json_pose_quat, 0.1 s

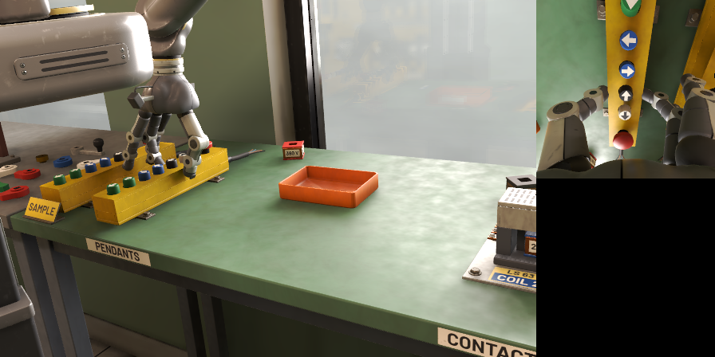R 318 280 55, -9 0 -100, -36 93 3, 51, tips 0 -39 176, 30 97 176, 0 35 177, -30 94 176. Base. Camera -110 -714 371, 51 79 -32, 82 -57 -10
{"arm": {"position": [0.318, 0.280, 0.055], "rotation": [0.046, 0.185, -0.982, -0.008], "gripper": 0.051, "thumb": [0.000, -0.039, 0.176], "index": [0.030, 0.097, 0.176], "middle": [0.000, 0.035, 0.177], "ring": [-0.030, 0.094, 0.176]}, "base": [0.000, 0.000, 0.000]}

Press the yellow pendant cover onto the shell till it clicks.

{"arm": {"position": [0.319, 0.280, 0.055], "rotation": [0.047, 0.185, -0.981, -0.018], "gripper": 0.049, "thumb": [0.000, -0.040, 0.176], "index": [0.030, 0.098, 0.175], "middle": [0.000, 0.036, 0.177]}}
